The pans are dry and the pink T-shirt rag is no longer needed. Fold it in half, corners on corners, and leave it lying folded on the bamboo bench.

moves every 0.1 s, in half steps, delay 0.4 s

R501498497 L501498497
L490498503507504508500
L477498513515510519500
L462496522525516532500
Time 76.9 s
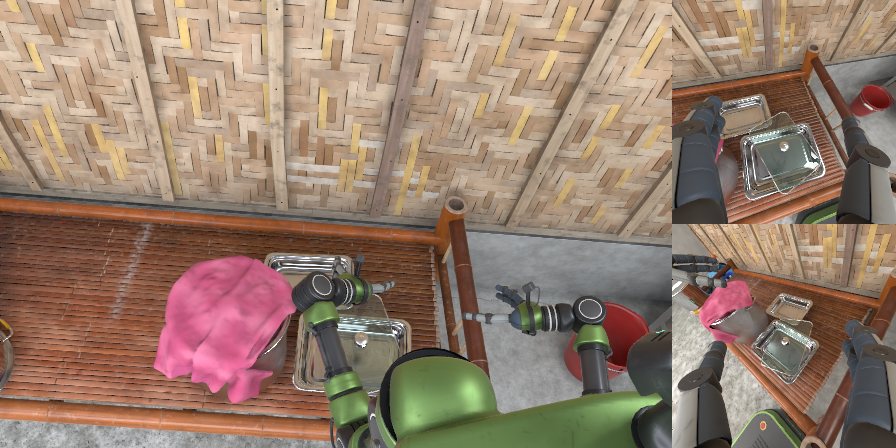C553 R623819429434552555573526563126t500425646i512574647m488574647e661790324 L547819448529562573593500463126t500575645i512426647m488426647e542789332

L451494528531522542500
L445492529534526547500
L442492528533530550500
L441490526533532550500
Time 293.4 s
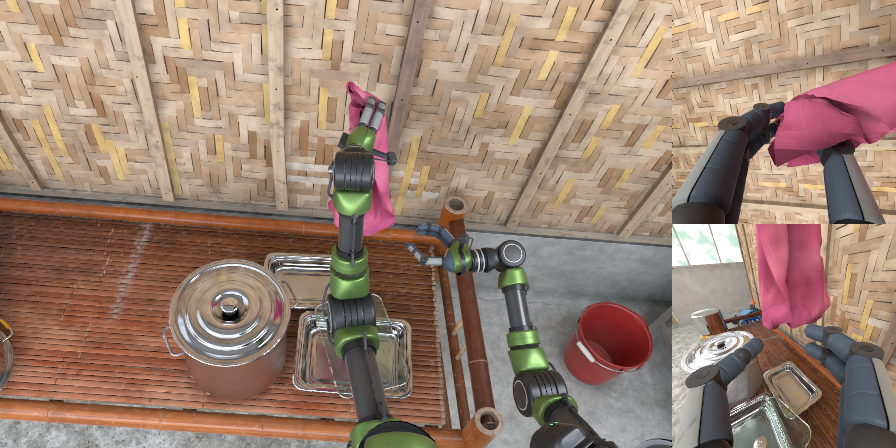C553 R582815475414506550550500586047t500468645i512531646m488531647e650829377 L543720494533486593480596521000t500507645i512495647m488496647e534789402

R487492501502490503500 L500498496503520498500
R491492500
R496496498
hold
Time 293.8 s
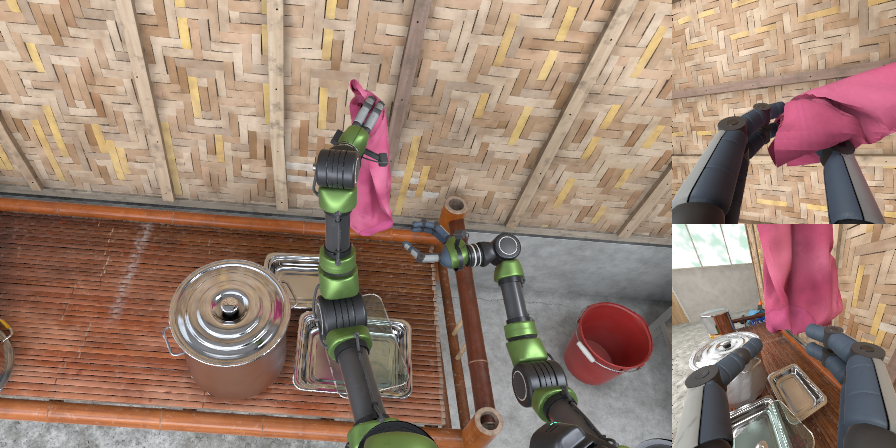C553 R579814476411505545545500589047t500467645i512532646m488532647e649824381 L543720494545484588484595526000t500507645i512495647m488496647e529789401

L503496498500502500500
hold
hold
L502498496
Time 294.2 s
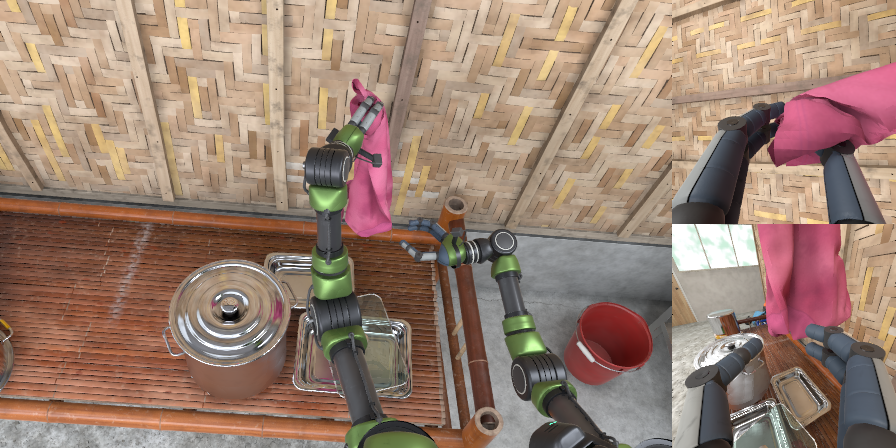C553 R578814476409503542542500591047t500467645i512532646m488532647e648822383 L543721494550483585486595527000t500507645i512495647m488496647e527789401

hold
hold
hold
hold
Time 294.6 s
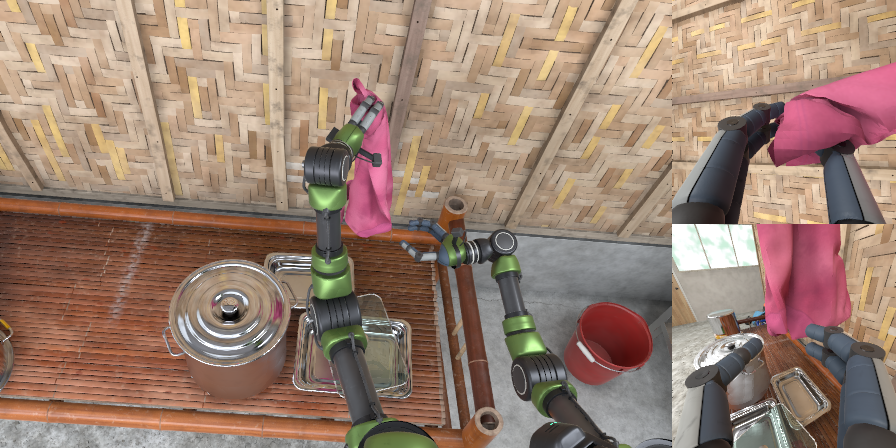C553 R578814476409503542542500591047t500467645i512532646m488532647e648822383 L543720494550483585486595527000t500507645i512495647m488496647e527788401

R502500499
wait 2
R502498496
hold
R496498498t500505500i500495500m500494500
R482496505
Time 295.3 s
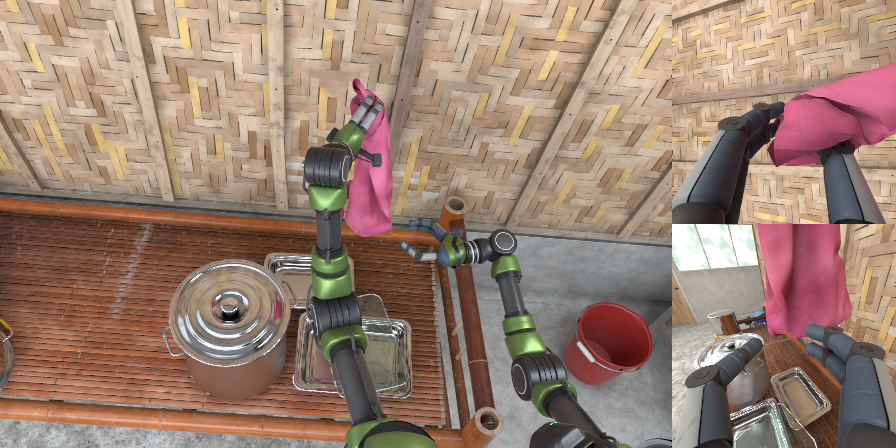C553 R578814476409503542542500591047t500467645i512532646m488532647e648822383 L543720494550483585486595527000t500507645i512495647m488496647e527788401

R468496513502502499500t500505500
R458496519t500502500i500499500
R456496520500504500500t500508498i500494499m500493498
R454496520t500501500i500499500m500498500
R455496519500504500500i500499500m500501500
R457496518
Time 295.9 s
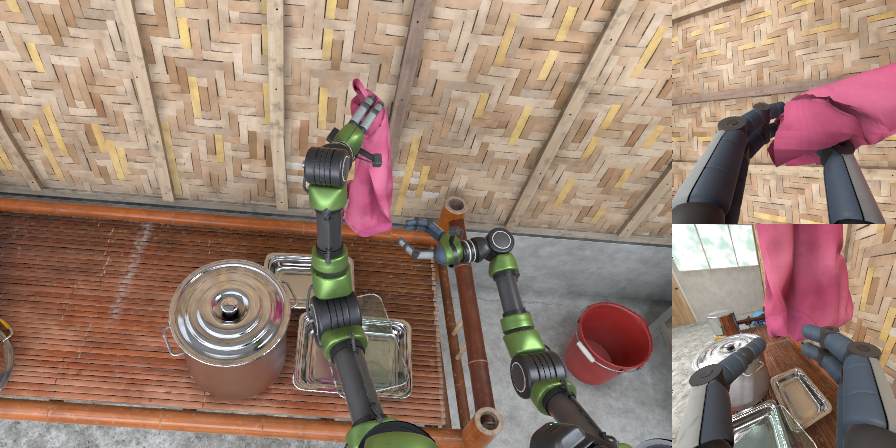C553 R573814478410503543543500590037t500472645i512527646m488526647e646818385 L543720494550483585486595527000t500507645i512495647m488496647e527788401

R462496515
R475496509500502500500
hold
hold
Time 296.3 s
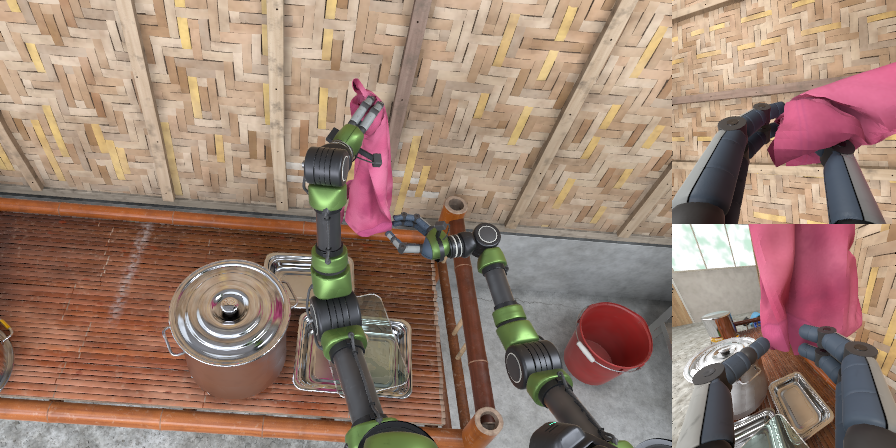C553 R565813482410503544544500590034t500474645i512525646m488525646e641811388 L543720494550483585486595527000t500507645i512495647m488496647e527788401

hold
hold
hold
hold
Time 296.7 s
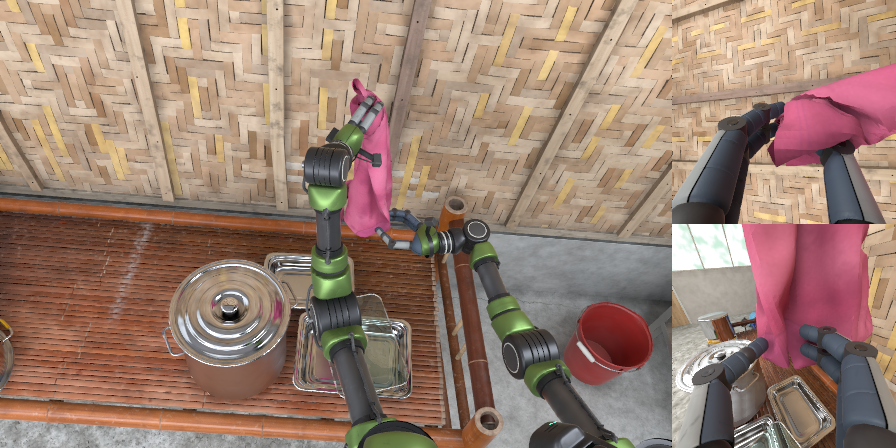C553 R562813484411503545545500589034t500474645i512525646m488525646e639806390 L543720494550483585486595527000t500507645i512495647m488496647e527788401

R503496494
hold
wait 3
R498498497t500505500i500496500m500495500
R495498496
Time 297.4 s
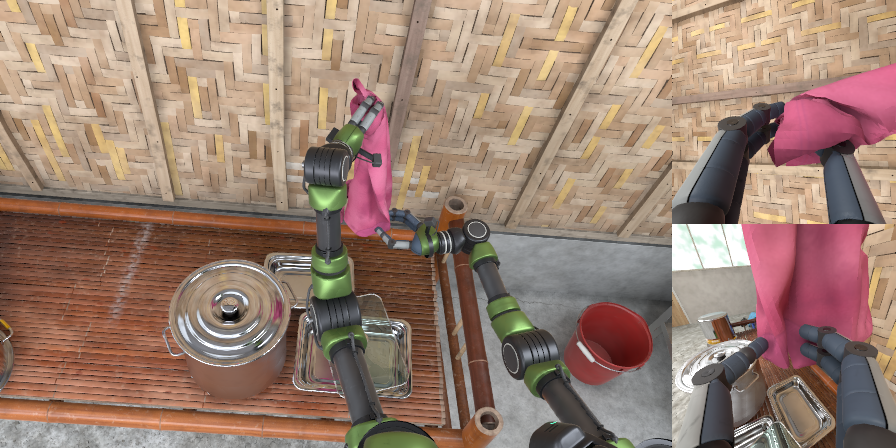C553 R562813484411503545545500589034t500474645i512525646m488525646e639807390 L543720494550483585486595527000t500507645i512495647m488496647e527788401

R495496496t500505500i500496500m500495500
Rt500505500i500496500m500495500
Rt500505500i500496500m500495500
Rt500505500i500496500m500495500
Rt500505500i500496500m500495500
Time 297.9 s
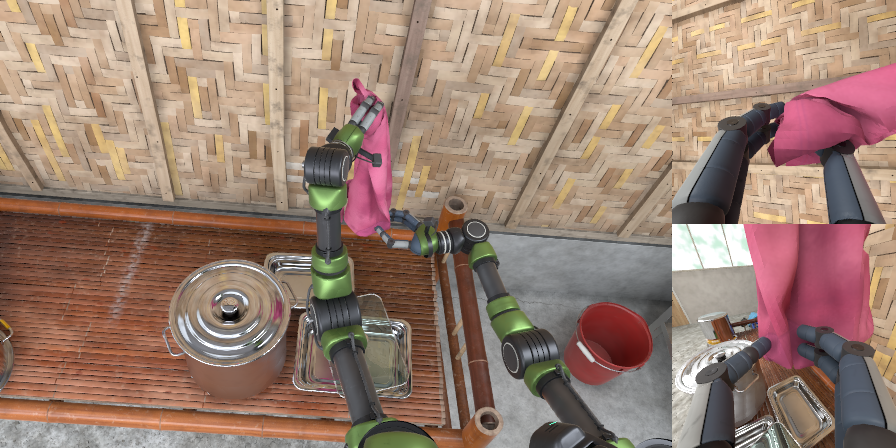C553 R561813484411503545545500589026t500478645i512521646m488521646e639806390 L543720494550483585486595527000t500507645i512495647m488496647e527788401

Rt500505500i500496500m500495500
Rt500505500i500496500m500495500
Rt500505500i500496500m500495500
Rt500505500i500496500m500495500
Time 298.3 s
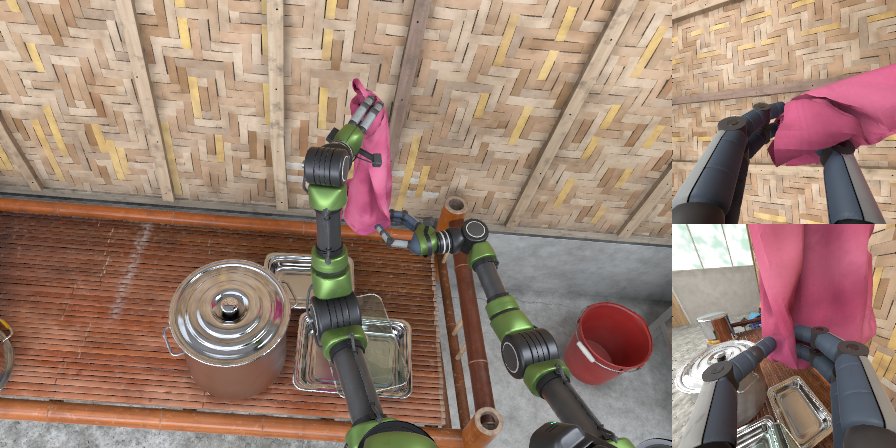C553 R561813484411503545545500589015t500484645i512517646m488515647e639806390 L543720494550483585486595527000t500507645i512495647m488496647e527788401

Rt500505500i500496500m500495500
Rt500505500i500496500m500495500
Rt500505500i500496500m500495500
Rt500506500i500496500m500494500
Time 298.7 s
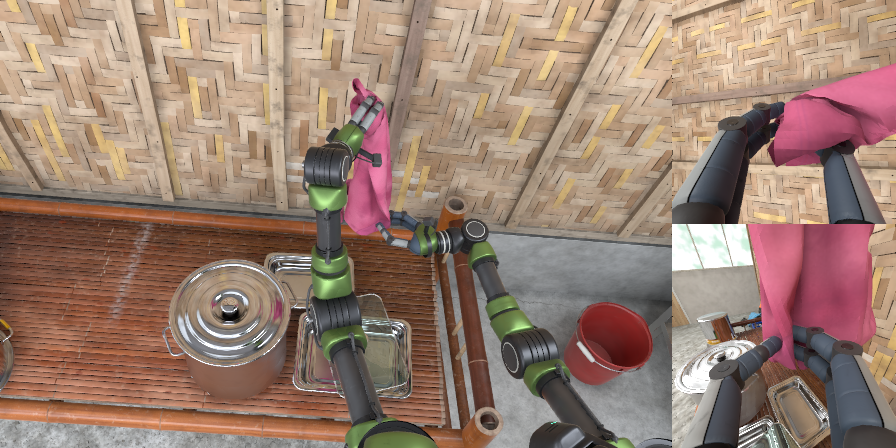C553 R561813484411503545545500589003t500490645i512512646m488510647e639806390 L543720494550483585486595527000t500507645i512495647m488496647e527788401

Ri500495500m500493499
Rt500502499i500494500
Ri500493499m500496498
Ri500492499
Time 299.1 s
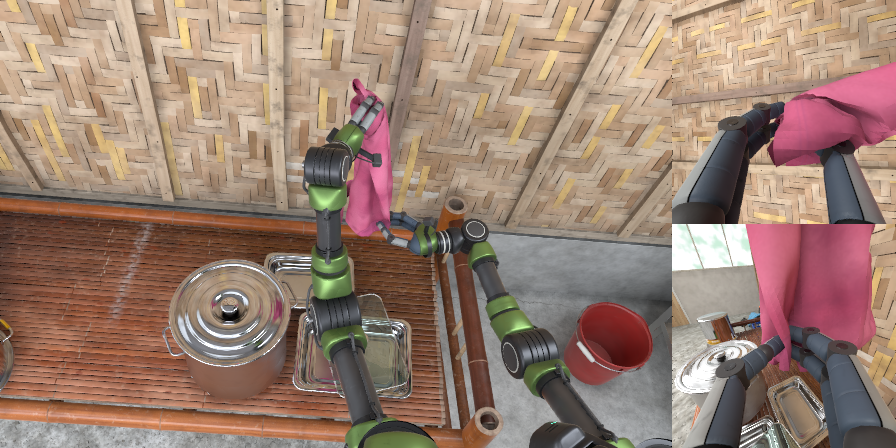C553 R561813484411503545545500589000t500494647i512509647m488507648e639806390 L543720494550483585486595527000t500507645i512495647m488496647e527788401

Rt500512495i500493497m500490496
Rt500523488i500485492m500482491
Rt500531480i500478487m500475486
Rt500532479i500477486m500474485
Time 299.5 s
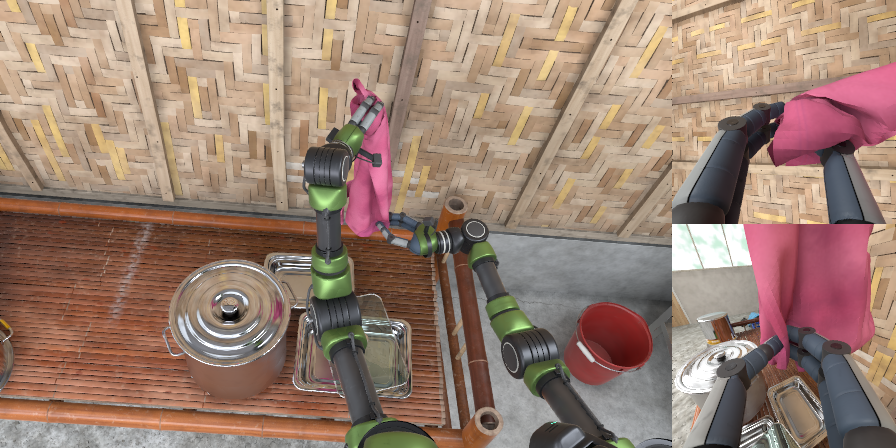C553 R561813484411503545545500589000t500492647i512506648m488505648e639806390 L543720494550483585486595527000t500507645i512495647m488496647e527788401

hold
Rt500530480
hold
hold
hold
